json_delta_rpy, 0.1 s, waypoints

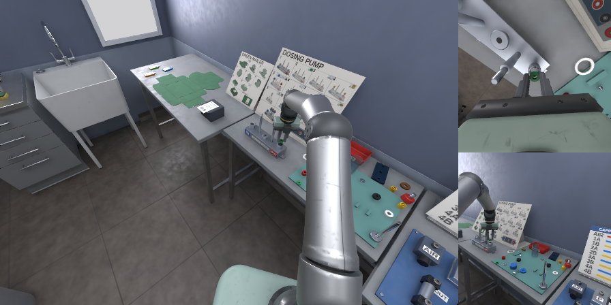R 719 80 96, 0 0 -100, 17 -99 0, 21. Base. Camera 9 169 729, 65 17 -74, 25 -97 0

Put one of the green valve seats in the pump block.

{"arm": {"position": {"x": -0.2, "y": 0.8, "z": -14.2}, "rotation": {"roll": 0.0, "pitch": -0.1, "yaw": -0.1}, "grip": 0.15}, "base": {"forward": -0.1, "left": -0.1, "turn_left": 0.0}}
